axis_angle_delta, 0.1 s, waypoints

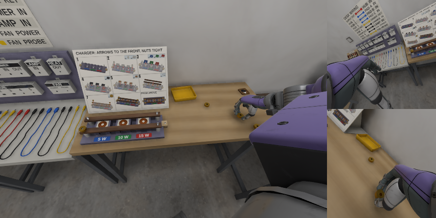R 269 -548 43, -1 0 -100, 99 -17 -1, 20, tips 15 27 124, 24 62 125, 6 62 125, -10 41 61. L 240 360 378, 0 0 -100, -100 0 0, 96, tips 15 12 123, 21 -106 124, 4 -106 125, -13 -107 122. Base. Head -32 49. Camera 148 -41 503, 56 -35 -75, -53 -85 0

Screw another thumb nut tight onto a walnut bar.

right position: 2.6 4.3 1.0; rotation: 0.18 -0.07 0.98 0.8; gripper: 0.5; thumb: 0.1 1.6 -0.5; index: -0.2 -0.9 -0.3; middle: -0.1 -0.8 -0.3; ring: 0.0 0.1 -0.3
left position: 0.0 0.0 -0.1
base: 0.0 0.0 0.0
head: 0.1 -0.1
